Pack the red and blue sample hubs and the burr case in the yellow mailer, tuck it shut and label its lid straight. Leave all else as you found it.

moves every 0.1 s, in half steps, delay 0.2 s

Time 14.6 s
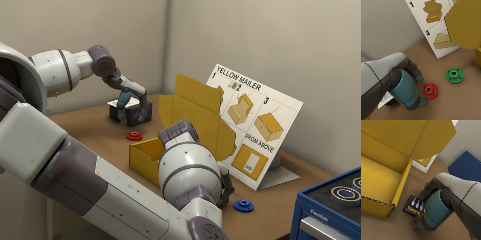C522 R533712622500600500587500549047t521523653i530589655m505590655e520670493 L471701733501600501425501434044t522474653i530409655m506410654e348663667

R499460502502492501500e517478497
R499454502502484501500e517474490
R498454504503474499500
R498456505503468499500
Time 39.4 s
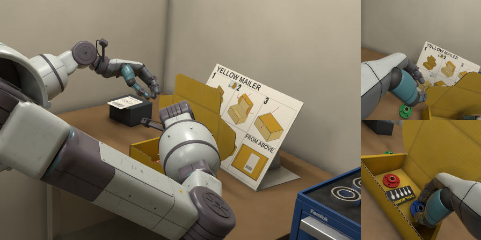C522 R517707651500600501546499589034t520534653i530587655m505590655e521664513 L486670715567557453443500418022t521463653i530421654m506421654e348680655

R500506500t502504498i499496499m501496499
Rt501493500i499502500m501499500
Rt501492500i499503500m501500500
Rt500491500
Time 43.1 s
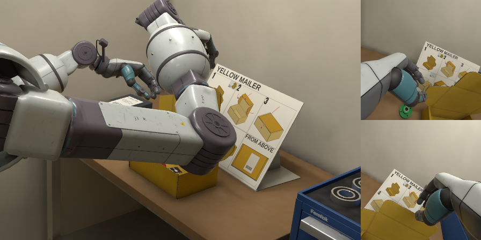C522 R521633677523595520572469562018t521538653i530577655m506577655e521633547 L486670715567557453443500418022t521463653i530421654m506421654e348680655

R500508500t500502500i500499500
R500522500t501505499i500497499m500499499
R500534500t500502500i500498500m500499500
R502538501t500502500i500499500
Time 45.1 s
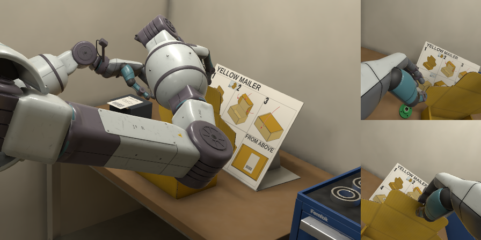C522 R521645677523595520572469562001t522547653i530567655m506568655e520640545 L486670715567557453443500418022t521463653i530421654m506421654e348680655

R491500491505500494500t502522491i499485494m500492496
R475504478514500484500e509518471
R464510468520500476500t503521492e509528460
R462512468523500473500e505534459
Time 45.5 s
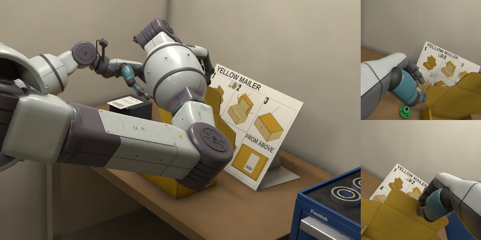C522 R520645676526594522571466561000t521549652i530567654m505568654e520641544 L486670715567557453443500418022t521463653i530421654m506421654e348680655

R467516472523500473500e502538461
R471520476522500470500e499538464
R474526480522500470500e496538465
R476532480524500471500e493538466
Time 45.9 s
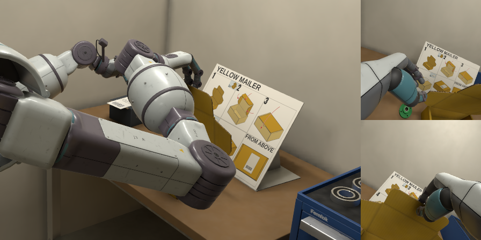C522 R513647670543582537562443554000t521549652i530567654m505568654e522648535 L486670715567557453443500418022t521463653i530421654m506421654e348680655

R478538481524500471500e492540470
R481544485522500470500e489542471
R486552487522500470500e487542475
R489560491524502471500e484540477
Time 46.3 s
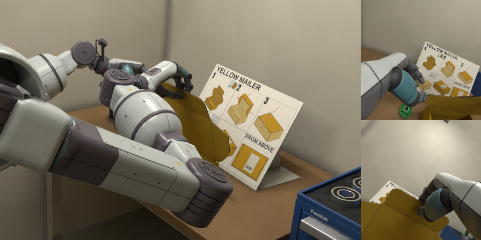C522 R508650665560561552546421540000t521550652i530568655m505569654e520657527 L486669714567557453443500418022t521463653i530421654m506421654e348680655

R492562494520500474500t501510496i500492497m501496498
R495552496515500481500t500501500i500501500m500500501
R497544497509500489500t500500499m500501500
R496538498506500492500t500501499i500501500m500501500
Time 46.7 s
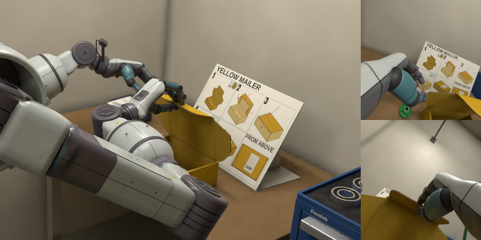C522 R506657664568542559532409528000t521549653i530568655m505568654e518663524 L486670715567557453443500418022t521463653i530421654m506421654e348680655

R498534499503500493500t500501499i500500499m500501499
R500536500502500495500t500500499i500500499e494512499
R502536501503500497500t500497500i500503500m500503500e494510499
R505536504503500499500t500491500i500507499m500506499e493510501
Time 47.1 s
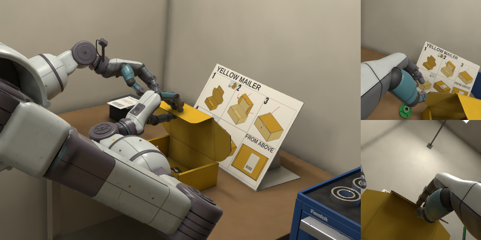C522 R505663663571535561526406523005t521547653i530572655m505573655e516667522 L486669715567557453443500418022t521463653i530421654m506421654e348680655

R508534506501500498500t500489500i500509499m501507499
R508536506501500498500i500508499m501505499
R505512504500500500500t500496501i500505499
R498474499496500505500t500500501
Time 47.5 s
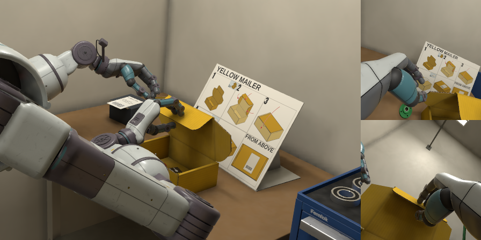C522 R506670663572531562524405521025t521537653i530581654m505584655e515669522 L486670715567557453443500418022t521463653i530421654m506421654e348680655

R496440498495500506500i500498500m501495498e516474503
R498424499494500508500i500496501m501495499e521466507
R493426492m500495499e517472506
R475442478496500505500e511486500
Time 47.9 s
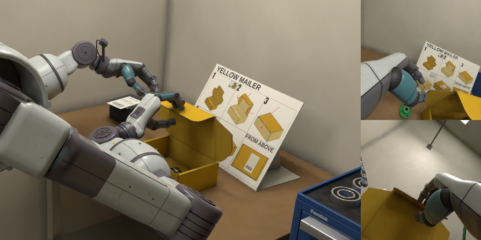C522 R505663663571534561526406523028t521535654i530583654m506583654e516667522 L486670715567557453443500418022t521463653i530421654m506421654e348680655

R463454466499500508500t500501500m499499501e504496495
R460464458501502513500t501503500i500499500m500501501e499504493
R472472455499502522500t501507498i500496499m500501500
R491474457499502532500t500501500i500499500m500499500
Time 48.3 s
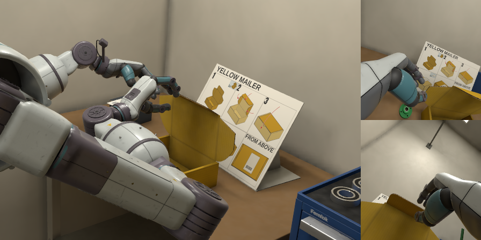C522 R500651658569540561531408525024t521536654i530580655m506580654e518664522 L486670715567557453443500418022t521463653i530421654m506421654e348680655

R511474461499500537500
R527478464498500539500e510498472
R540480465498500539500t500498500e515492467
R547480468500500539500e516492465
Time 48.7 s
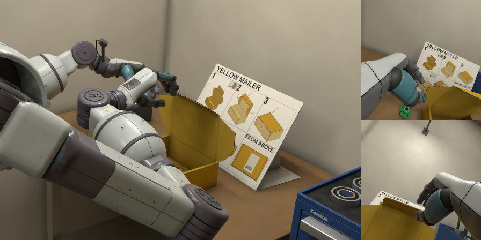C522 R498646649558555560551418526021t521538653i530579655m506580654e518665518 L486670715567557453443500418022t521463653i530421654m506421654e348680655

R552486471501500538500e515494461
R555490474501498538500e515494456
R561494477501496538500e515492452
R565498477503496538500e515492447
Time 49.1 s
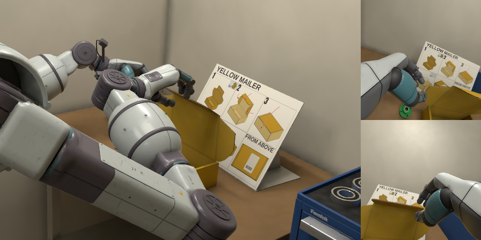C522 R509643642537571560574438527022t521537653i530579655m506579654e523664508 L486670715567557453443500418022t521463653i530421654m506421654e348680655

R570506476503496538500e512492444
R572510477505496537500e510492439
R575516479505494537500
R577524480507492538500
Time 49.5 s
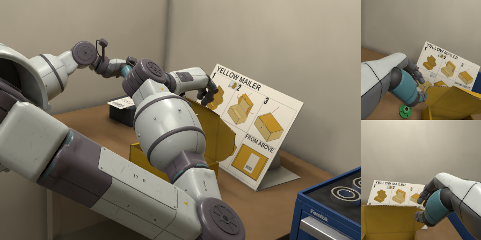C522 R520644638517577561586458529022t521537653i530579655m506579654e525662500 L486670715567557453443500418022t521463653i530421654m506421654e348680655

R581532481510490537500
R583542482511490534500e500500432
R584556483514490533500e496502435
R580568488517488532500
